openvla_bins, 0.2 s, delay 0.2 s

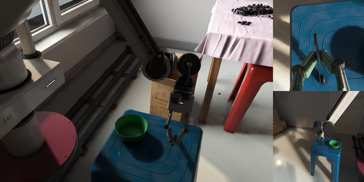R 126 162 738, -16 98 9, -96 -17 21, 9. Base. Camera 1097, 0 -81 -59

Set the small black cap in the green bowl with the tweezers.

127 118 121 128 128 128 16 128 128 128
